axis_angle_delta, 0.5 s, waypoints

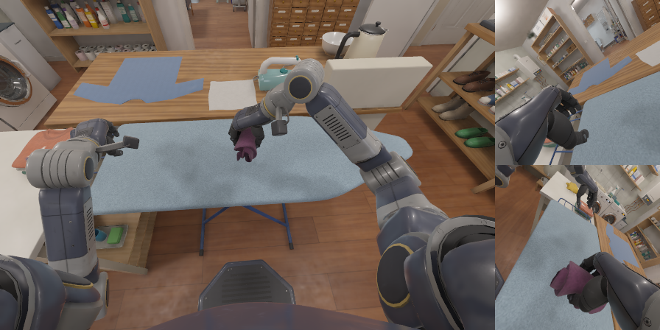R 457 -31 356, 0 0 -100, 33 94 0, 28, tips 15 25 124, 20 67 125, 4 68 125, -13 63 122, -28 66 109. L 485 344 366, 40 14 -91, -85 -31 -42, 40, tips 15 -19 124, 21 -74 125, 4 -75 125, -13 -75 122, -27 -77 109. Base. Camera 105 -6 770, 56 -4 -83, -8 -100 0

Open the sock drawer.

right position: 0.0 0.1 0.0; rotation: -0.89 -0.36 0.28 0.1; gripper: 2.7; thumb: -0.1 0.1 0.0; index: 0.1 0.0 0.0; middle: 0.0 0.0 0.0; ring: 0.0 0.0 0.0; little: 0.0 0.0 0.0
left position: 0.0 0.1 0.0; rotation: -0.90 -0.42 -0.10 0.1; gripper: 4.0; thumb: 0.0 0.0 0.0; index: 0.0 -0.1 0.0; little: 0.0 0.1 0.0
base: -0.8 1.8 -0.1
